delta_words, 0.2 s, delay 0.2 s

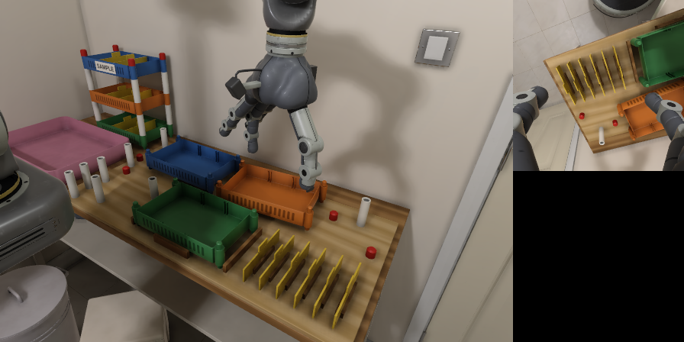R 43 261 504, -1 100 1, -59 -2 81, 125, tips 0 -77 176, 30 124 157, 0 72 178, -30 124 157. Camera 1422, 1 50 87, 100 -3 0

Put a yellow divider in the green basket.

R left 2 down 51 away 23 tipaway 1 cw 33 close 29t500512500i500500500m500480500r500500500
